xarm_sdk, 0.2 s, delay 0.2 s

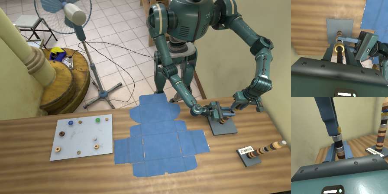R 591 127 165, 25 97 1, 97 -25 0, 25. L 590 129 220, 0 0 -100, -28 -96 0, 36. Base. Camera 894 -466 967, -53 12 -84, 20 98 1
right.set_servo_cartesian([590.6, 126.9, 165.0, 22.9, -89.3, -127.5])
right.set_gripper_position(189)
left.set_servo_cartesian([589.9, 129.1, 219.7, 180.0, -0.2, -16.1])
left.set_gripper_position(276)
base.move(0.0, 0.0, 0.0)

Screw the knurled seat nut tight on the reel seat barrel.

right.set_servo_cartesian([590.8, 126.9, 164.3, 22.8, -89.4, -127.4])
right.set_gripper_position(123)
left.set_servo_cartesian([590.6, 128.6, 217.6, 180.0, -0.2, 3.9])
base.move(0.2, -0.3, 0.0)
